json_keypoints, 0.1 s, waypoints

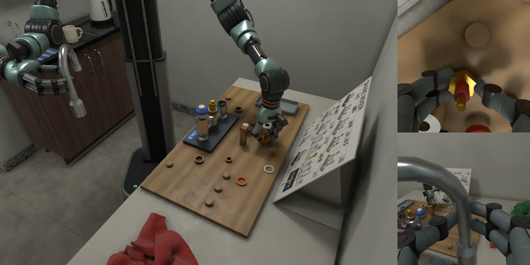R 605 -31 367, 14 97 -17, 99 -15 0, 13, tips 0 -15 144, 12 15 145, -12 14 145. L 445 536 41, 0 0 -100, 48 -88 0, 20, tips 0 19 144, 12 -19 146, -12 -17 145. Base. Camera 1230 348 717, -77 -5 -64, -4 100 -3
{"right": {"points": [587.8, -147.8, 388.3, 589.0, -28.5, 367.4, 621.1, -33.2, 367.5], "thumb": [0.0, -15.0, 143.6], "index": [11.5, 14.7, 145.5], "middle": [-11.5, 14.5, 145.4]}, "left": {"points": [445.0, 536.7, 160.8, 454.3, 518.9, 40.9, 435.2, 553.9, 40.8], "thumb": [0.0, 18.7, 143.8], "index": [11.5, -19.1, 145.7], "middle": [-11.5, -17.4, 145.3]}, "base": [0.0, 0.0, 0.000]}

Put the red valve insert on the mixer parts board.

{"right": {"points": [587.3, -148.0, 388.6, 594.5, -29.6, 368.2, 614.3, -32.5, 368.2], "thumb": [0.0, 16.3, 125.4], "index": [11.5, -13.9, 130.9], "middle": [-11.5, -15.4, 129.4]}, "left": {"points": [444.8, 536.7, 161.6, 477.2, 476.8, 41.7, 411.9, 596.0, 41.5], "thumb": [0.0, 71.1, 147.0], "index": [11.5, -71.6, 147.8], "middle": [-11.5, -64.8, 149.1]}, "base": [-0.1, 0.1, 0.000]}
